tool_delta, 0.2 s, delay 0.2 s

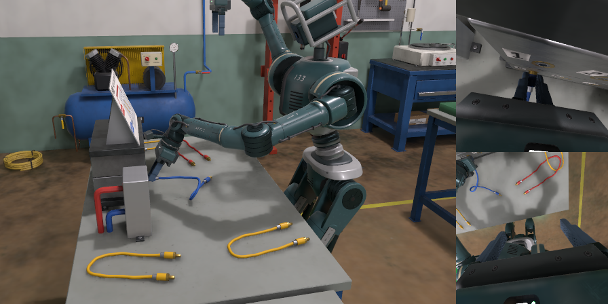R -37 148 1670, 0 100 0, -23 0 97, 110. L -257 598 1311, -50 86 -11, -23 0 97, 16. Base. Camera 1517, 0 36 93, 100 -1 0

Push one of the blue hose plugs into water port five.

R503500501500500500500 L495500497499504500492 B501500500
